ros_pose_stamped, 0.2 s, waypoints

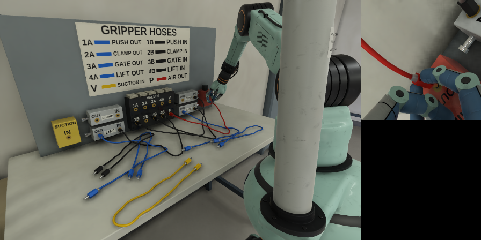R 596 -376 78, 46 1 -89, 89 0 46, 18, tips 0 28 102, 12 1 142, -12 0 142. Base. Camera -160 485 413, 72 -58 -37, -63 -78 -1
pose: {position: {x: 0.5964, y: -0.3763, z: 0.0778}, orientation: {x: 0.687, y: 0.687, z: 0.171, w: 0.162}}
gripper: {position: 0.0185}
thumb: {thumb_x: 0.0000, thumb_y: 0.0280, thumb_z: 0.1020}
index: {index_x: 0.0117, index_y: 0.0012, index_z: 0.1417}
middle: {middle_x: -0.0120, middle_y: -0.0003, middle_z: 0.1423}
base: {forward: 0.0000, left: 0.0000, turn_left: 0.000}

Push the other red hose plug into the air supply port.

pose: {position: {x: 0.5983, y: -0.3774, z: 0.0768}, orientation: {x: 0.687, y: 0.688, z: 0.171, w: 0.162}}
gripper: {position: 0.0039}
thumb: {thumb_x: 0.0000, thumb_y: 0.0279, thumb_z: 0.1020}
index: {index_x: -0.0050, index_y: -0.0010, index_z: 0.1318}
middle: {middle_x: 0.0057, middle_y: -0.0017, middle_z: 0.1328}
